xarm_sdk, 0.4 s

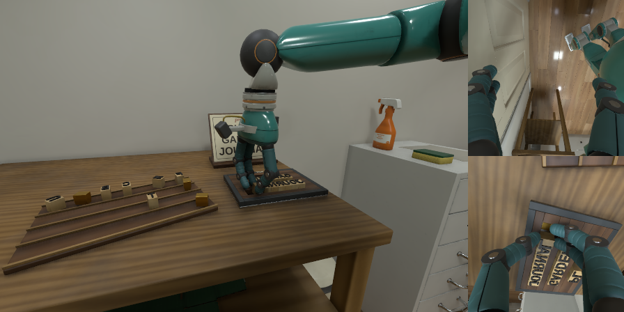R 399 -363 36, 5 -3 -100, 97 -23 6, 14, tips 0 -16 145, 12 13 146, -12 17 147. L 194 339 275, 1 0 -100, -50 -87 -1, 126, tips 0 75 145, 12 -74 147, -12 -74 147. Base. Head -46 16. Camera 169 -67 199, 67 -69 -27, -72 -70 0
right.set_servo_cartesian([399.4, -363.3, 35.6, 176.6, 0.8, 76.6])
right.set_gripper_position(97)
right.move_thumb(0.0, -16.0, 144.9)
right.move_index(11.5, 13.4, 145.8)
right.move_middle(-11.5, 17.5, 146.9)
left.set_servo_cartesian([193.5, 339.1, 275.2, -179.6, -0.2, -30.1])
left.set_gripper_position(850)
left.move_thumb(0.0, 75.1, 145.4)
left.move_index(11.5, -74.1, 146.5)
left.move_middle(-11.5, -74.1, 146.5)
base.move(0.0, 0.0, 0.0)
head.move(-45.8, 15.8)

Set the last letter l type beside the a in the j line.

right.set_servo_cartesian([398.8, -362.7, 35.8, 176.5, 0.9, 76.6])
right.set_gripper_position(110)
right.move_thumb(0.0, -18.2, 145.0)
right.move_index(11.5, 15.4, 145.8)
right.move_middle(-11.5, 19.5, 147.0)
base.move(0.0, -0.1, 0.0)
